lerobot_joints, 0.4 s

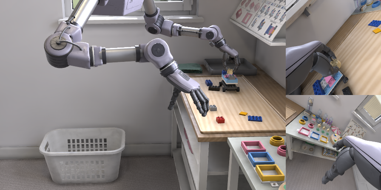R joints -24 51 126 27 -58 32, 397 -406 254, 0 0 -100, 100 0 0, 96, tips 15 -12 123, 26 105 124, 5 106 125, -16 106 122, -40 102 103. L joints -7 40 94 40 -49 0, 453 490 151, 0 -1 -100, -100 4 0, 24, tips 15 -31 124, 23 -70 125, 5 -69 125, -12 -43 55, -28 -40 51. Torso joints 736. Base. Camera 623 -1585 732, -29 90 -34, 95 31 -1
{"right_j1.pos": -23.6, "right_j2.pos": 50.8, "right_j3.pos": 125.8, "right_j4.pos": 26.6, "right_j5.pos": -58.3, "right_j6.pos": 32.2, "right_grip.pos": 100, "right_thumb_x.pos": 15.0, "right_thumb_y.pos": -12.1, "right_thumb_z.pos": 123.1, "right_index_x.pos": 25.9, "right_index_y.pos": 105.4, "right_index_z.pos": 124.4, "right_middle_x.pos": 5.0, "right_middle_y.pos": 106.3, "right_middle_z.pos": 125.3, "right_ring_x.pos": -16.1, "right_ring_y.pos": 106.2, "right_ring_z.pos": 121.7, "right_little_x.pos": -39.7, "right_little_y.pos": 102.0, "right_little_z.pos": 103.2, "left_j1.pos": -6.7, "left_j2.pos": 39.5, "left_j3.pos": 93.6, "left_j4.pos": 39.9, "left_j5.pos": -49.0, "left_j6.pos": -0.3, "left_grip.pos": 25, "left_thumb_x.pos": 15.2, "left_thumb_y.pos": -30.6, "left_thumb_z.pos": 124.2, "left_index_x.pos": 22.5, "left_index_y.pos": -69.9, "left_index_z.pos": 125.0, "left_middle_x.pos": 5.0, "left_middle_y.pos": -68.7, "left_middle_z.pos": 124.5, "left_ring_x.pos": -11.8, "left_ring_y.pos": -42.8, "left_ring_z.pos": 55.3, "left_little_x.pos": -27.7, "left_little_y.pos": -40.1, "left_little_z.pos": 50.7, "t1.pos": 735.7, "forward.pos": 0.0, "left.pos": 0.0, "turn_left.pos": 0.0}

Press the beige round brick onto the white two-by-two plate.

{"right_j1.pos": -23.6, "right_j2.pos": 50.8, "right_j3.pos": 125.8, "right_j4.pos": 26.6, "right_j5.pos": -58.3, "right_j6.pos": 32.1, "right_grip.pos": 100, "right_thumb_x.pos": 15.0, "right_thumb_y.pos": -12.0, "right_thumb_z.pos": 123.1, "right_index_x.pos": 25.9, "right_index_y.pos": 105.4, "right_index_z.pos": 124.4, "right_middle_x.pos": 5.0, "right_middle_y.pos": 106.3, "right_middle_z.pos": 125.3, "right_ring_x.pos": -16.1, "right_ring_y.pos": 106.2, "right_ring_z.pos": 121.8, "right_little_x.pos": -39.7, "right_little_y.pos": 102.0, "right_little_z.pos": 103.2, "left_j1.pos": -6.3, "left_j2.pos": 43.0, "left_j3.pos": 85.6, "left_j4.pos": 34.0, "left_j5.pos": -44.4, "left_j6.pos": 15.5, "left_grip.pos": 9, "left_thumb_x.pos": 19.6, "left_thumb_y.pos": -66.7, "left_thumb_z.pos": 107.2, "left_index_x.pos": 21.0, "left_index_y.pos": -50.4, "left_index_z.pos": 118.5, "left_middle_x.pos": 5.0, "left_middle_y.pos": -51.3, "left_middle_z.pos": 117.2, "left_ring_x.pos": -11.5, "left_ring_y.pos": -41.9, "left_ring_z.pos": 56.0, "left_little_x.pos": -27.3, "left_little_y.pos": -39.4, "left_little_z.pos": 51.2, "t1.pos": 735.7, "forward.pos": -0.2, "left.pos": -0.3, "turn_left.pos": 0.0}
